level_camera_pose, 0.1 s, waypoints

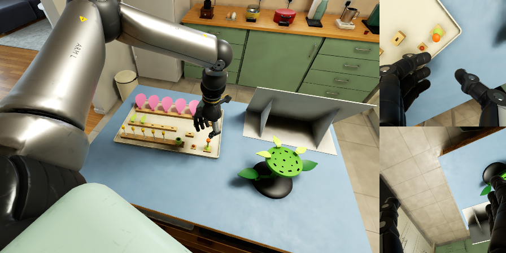R 539 235 53, 0 100 0, -83 0 55, 126, tips 0 -75 145, 23 74 147, 0 74 147, -23 74 147. L 65 542 470, -3 100 -2, 53 0 -85, 35, tips 0 27 145, 23 -25 147, 0 -26 147, -23 -25 147. Base. Head 34 48. Camera 716, 0 74 67, 100 0 0
R635559263500600500417500555126t500500500i500500500m500500500r500500500 L516636367497600498553500415035t500500500i500500500m500500500r500500500 B500500500 E500500

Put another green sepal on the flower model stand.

L499640378499600497599501486035t500499500i500501500m500501500
